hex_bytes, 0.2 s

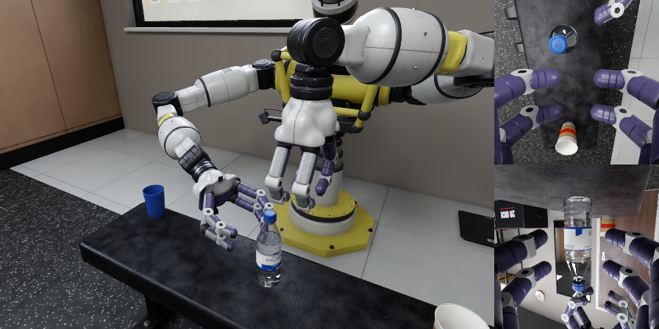R -3 522 682, 54 27 -80, 83 0 56, 90, tips 30 -58 234, 29 58 234, -29 58 234, -29 -58 234. L 126 373 603, 0 100 -2, 52 2 85, 46, tips 30 36 211, 29 -36 210, -29 -35 210, -29 35 210. Camera 1070, 0 43 90, 100 1 0

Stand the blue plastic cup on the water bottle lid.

80D7895D87E29007F18D880080080080080080080080080080080080066197E7D7800800801C5A800800800800800800800800800800800800
